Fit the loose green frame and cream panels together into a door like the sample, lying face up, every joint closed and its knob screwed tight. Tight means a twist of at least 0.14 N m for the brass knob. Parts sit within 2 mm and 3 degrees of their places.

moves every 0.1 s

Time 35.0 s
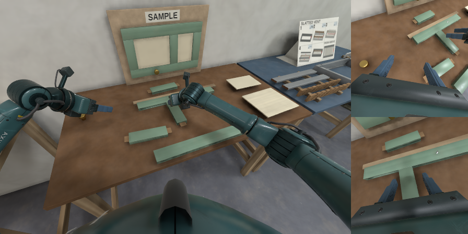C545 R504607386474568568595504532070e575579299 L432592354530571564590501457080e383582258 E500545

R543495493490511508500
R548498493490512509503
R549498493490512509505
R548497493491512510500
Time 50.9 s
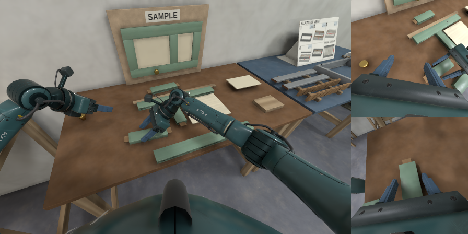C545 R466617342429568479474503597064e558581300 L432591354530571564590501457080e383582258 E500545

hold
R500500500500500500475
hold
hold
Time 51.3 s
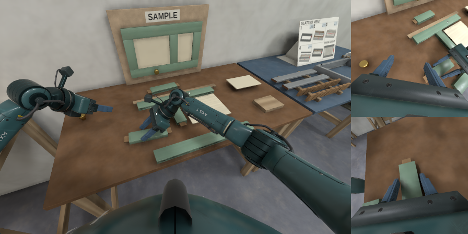C545 R466617342429568479474502597050e558581300 L432591354530571564590501457080e383582258 E500545

hold
hold
hold
R500488500
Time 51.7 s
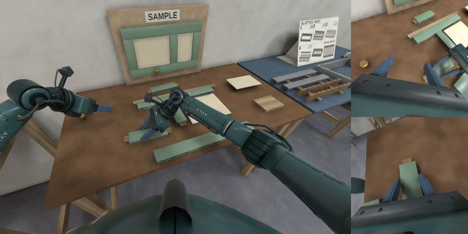C545 R466616342429568479474503597049e558581300 L432591354530571564590501457080e383582258 E500545

R500476500
R500469501
R500473500
R500483500
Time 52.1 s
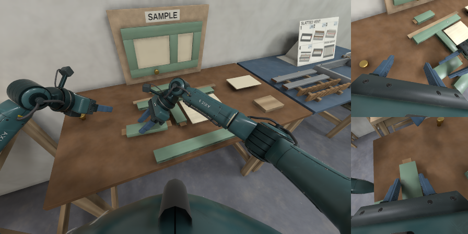C545 R466605342429568480474502597049e560577302 L432591354530571564590501457080e383582258 E500545

hold
hold
hold
B501499500
B501497501
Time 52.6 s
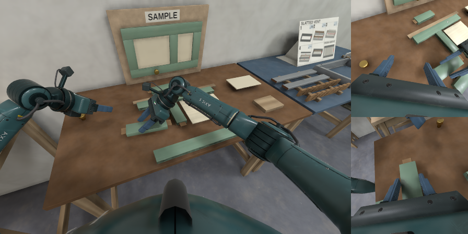C545 R466604342429568479474502597049e560576303 L432591354530571564590501457080e383582258 E500545

B502494502
B504491504
B505489505
B506486506
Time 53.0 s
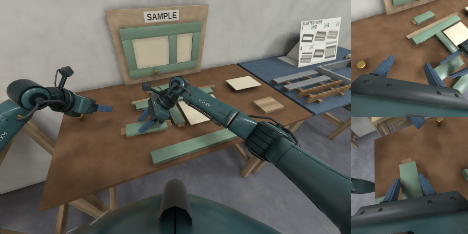C545 R466605342429568479474503597049e559576302 L432591354530571564590501457080e382582258 E500545

B508483507
B509480509
B510477510
B511475511
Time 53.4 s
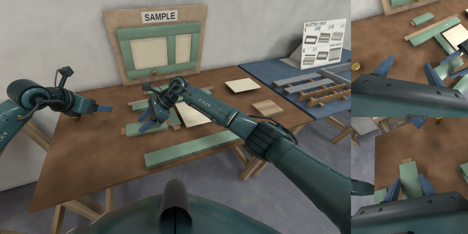C545 R466605342429568479474502597049e559576302 L432591354530571564590501457080e382582258 E500545

B512473511
B513471512
B514469513
B514468514
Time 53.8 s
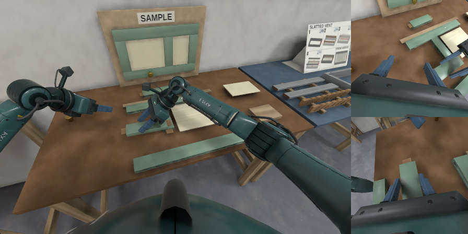C545 R466605342429568479474502597049e558576302 L432591354530571564590501457080e381582258 E500545

B515466515
B516464516
B517463516
B517462516
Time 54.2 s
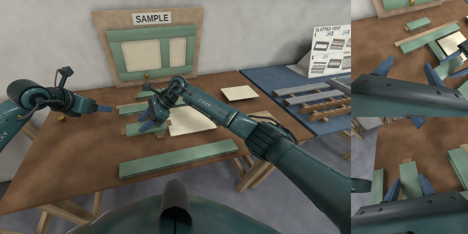C545 R466605342429568479474502597049e558576301 L432591354530571564590501457080e381582258 E500545

B517460517
B518460517
B518460517
B518460517
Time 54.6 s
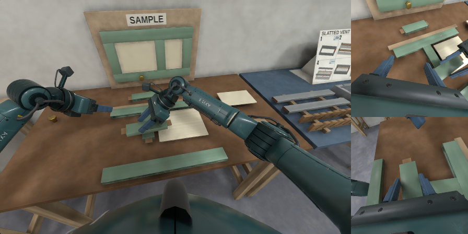C545 R466605342429568479474503597049e558576301 L432591354530571564590501457080e381582258 E500545

B517460517
R500499500 B518460517
B518461517
B517462517
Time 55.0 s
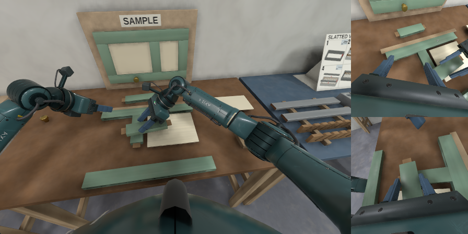C545 R466604342429568479474503597049e558576301 L432591354530571564590501457080e381582258 E500545

B517463516
B516463515
B516465515
B515466515
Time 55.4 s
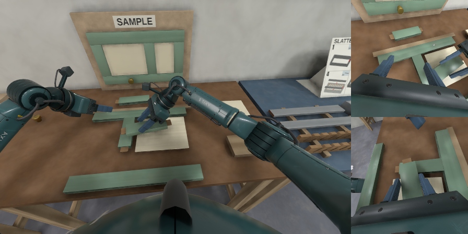C545 R466604342429568479474502597049e558576302 L432591354530571564590501457080e381582258 E500545

B514468514
B513470513
B512473512
B511475511
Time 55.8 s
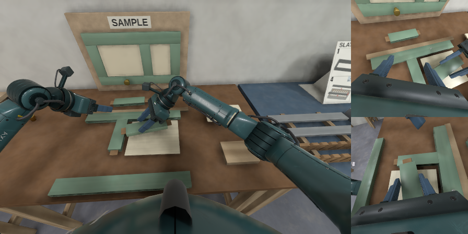C545 R466604342429568479474502597049e559576302 L432591354530571564590501457080e382582258 E500545

B510477510
B509479509
B508481507
B507484506
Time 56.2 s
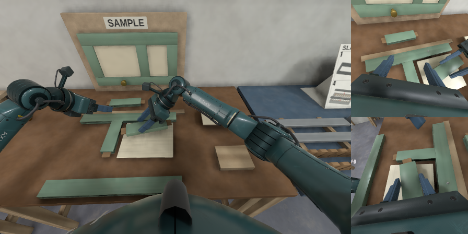C545 R466604342429568479474502597049e559576302 L432591354530571564590501457080e382582258 E500545

B506487505
B504490505
B503493503
hold
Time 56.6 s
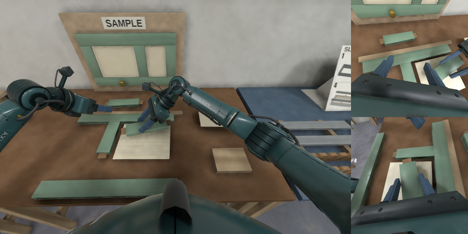C545 R466604342429568479474502597049e560576303 L432591354530571564590501457080e383582258 E500545

hold
hold
hold
hold
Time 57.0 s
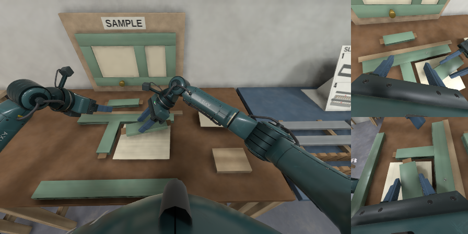C545 R466604342429568479474502597049e560576303 L432591354530571564590501457080e383582258 E500545

R522497503500508500500 L520503502493500496503
R545494505500515500500 L540506503486500492504
R557493507500518500500 L551505504484500491500
R555493506500518499500 L549505503484500490500
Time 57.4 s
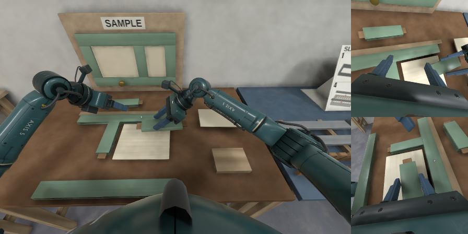C545 R484602345427568495495502600049e577579299 L448593355538578550590483459084e390584269 E500545

R553493505500518499500 L548506503484500489500
R555492506499518500500 L549505504485500489503
R556493506499518500500 L549504504486500489500
R555493506500518499500 L548504504486500488500e535507522
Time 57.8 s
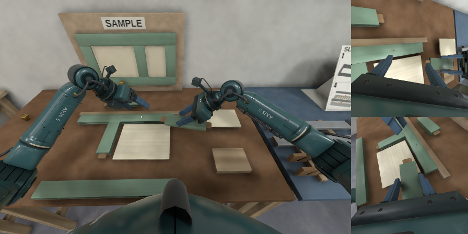C545 R507599347428568515523502597049e598578289 L469596357551580532585460465087e404586282 E500545

R555493506500518499500 L549504504486500487500
R556493506500519500500 L549504504486500487504
R556493506500519499500 L549504504487500487500
R556493506500518499500 L549503504488500486500
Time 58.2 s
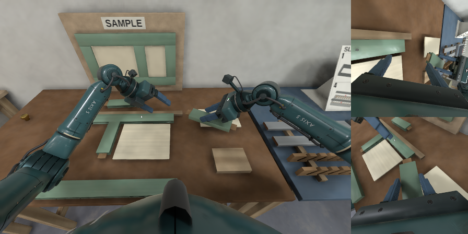C545 R531596350436569534549502587049e614574277 L490597358566574516575438476091e419588290 E500545

R556492506500518499500 L548502505488500486500
R557493506500518499500 L548502505488500485503
R556493505500518500500 L548502505489499485500e537503506
R554493505499518500500 L548502505490499485500
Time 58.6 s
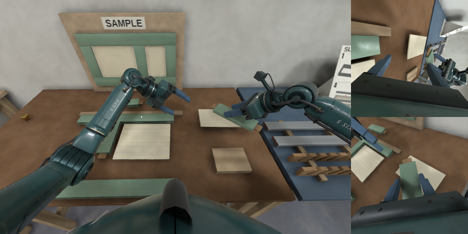C545 R556593352447569550570502571049e625566264 L511598360580559504559420489094e434589294 E500545

R548494505499518499500 L547502505491499485500
R540495504500519499500 L542505505491499486500
R525497503500519499500 L530513504494499490500
R512499502500518500500 L517519502497500494503
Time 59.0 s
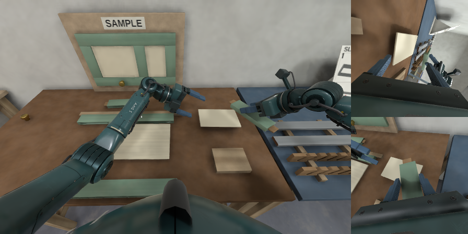C545 R570591354463569562587502549049e630560256 L527602362590544499544410499094e447588295 E500545

R503500501500511500500 L506515501499500497500
hold
hold
R500500500500500500500
hold
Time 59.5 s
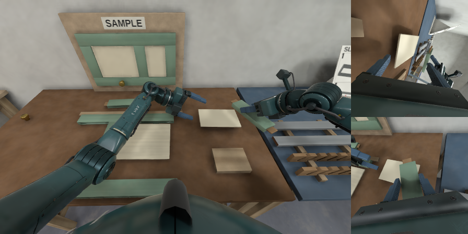C545 R570591354468569564590502543049e630561256 L528604362590543499543410499097e449589294 E500545

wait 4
R499500500
hold
hold
hold
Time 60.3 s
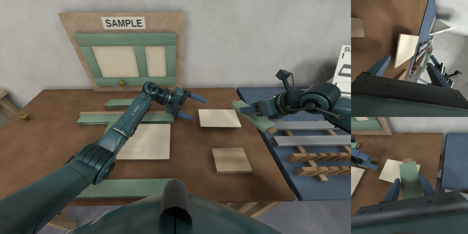C545 R570591354467569564590502543049e630561256 L528605362590543499543410499097e449589294 E500545

L507506502
L514512503500500499500
L517512503
L515510502
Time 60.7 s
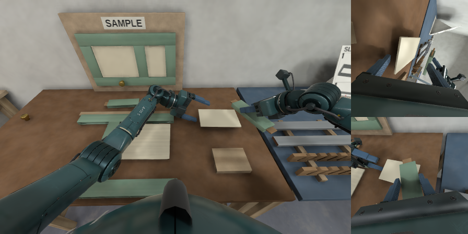C545 R570591354467569564590502543049e630561256 L533609363591542498542409499097e453587295 E500545

L514507501
L515504500
L515502500
L514501499
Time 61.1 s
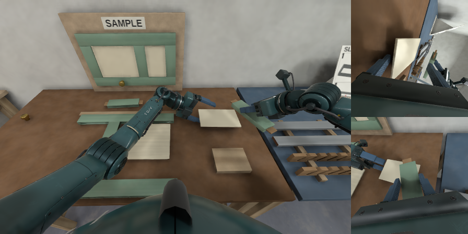C545 R570591354467569564590502543049e630561256 L539610363591542498542409499096e458585296 E500545

L508500500
hold
L501500500500500500460
L500500500500500500460
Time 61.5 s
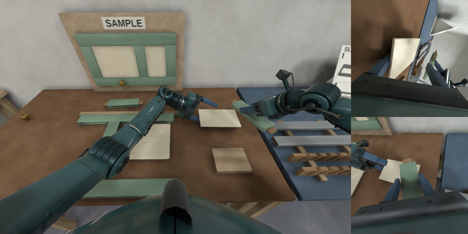C545 R570591354467569564590502543049e630561256 L541610363591542498542409499087e459584296 E500545

L500500500500500500460
L500500500500500500460
L500500500500500500460
L500500500500500500460
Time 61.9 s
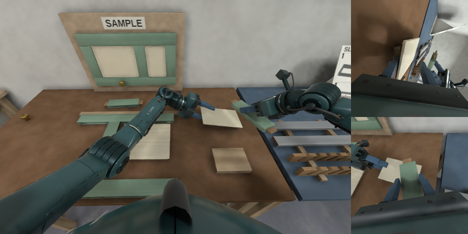C545 R570591354467569564590502543049e630561256 L541611363591542498542409499051e459584296 E500545

L500499500500500500460
L500499500500500500460
L500500500500500500462
hold
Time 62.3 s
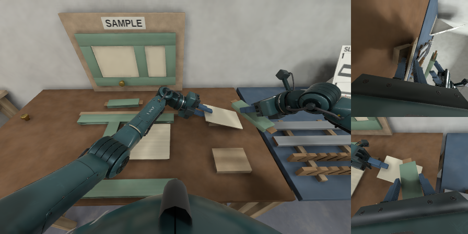C545 R570591354467569564590502543049e630561256 L541610363591542498542409499015e459584296 E500545

hold
hold
hold
hold
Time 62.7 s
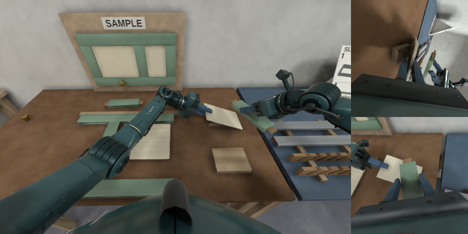C545 R570591354467569564590502543049e630561256 L541610363591541498541409499013e459584296 E500545

hold
hold
R509482500 L499488500
R519465500 L499473500
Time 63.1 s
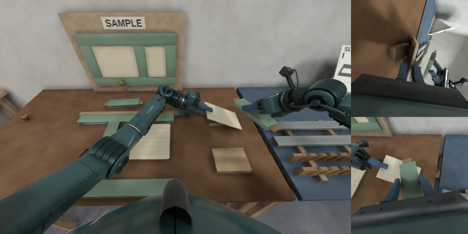C545 R573587354468569564590502543049e631560256 L541606363591541499541409499012e459584296 E500545

R524457500 L498465500e497496503
R522461500 L500465500
R514476500 L501479500
R504491500 L500492500
